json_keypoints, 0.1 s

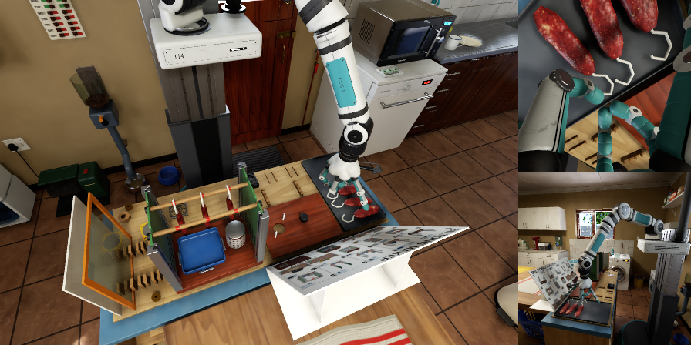R 553 364 68, 7 0 -100, -1 -100 0, 14, tips 0 -15 132, 113 -36 129, 9 12 133, -9 12 133, -112 -36 130. Base. Camera 940 -98 757, -60 25 -76, 35 94 4
{"arm": {"points": [545.5, 364.8, 187.4, 553.7, 381.2, 67.6, 553.3, 347.3, 67.7], "thumb": [0.0, -15.4, 132.3], "index": [113.0, -36.4, 128.8], "middle": [8.6, 12.0, 132.7], "ring": [-8.6, 11.8, 132.7], "little": [-112.4, -36.5, 129.5]}, "base": [0.0, 0.0, 0.000]}

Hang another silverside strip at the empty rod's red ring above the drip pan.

{"arm": {"points": [545.4, 365.0, 180.8, 553.6, 381.3, 61.0, 553.2, 347.4, 61.1], "thumb": [0.0, -15.8, 131.5], "index": [113.1, -36.3, 128.7], "middle": [8.9, 12.2, 131.9], "ring": [-8.7, 12.1, 131.9], "little": [-113.0, -36.6, 129.6]}}
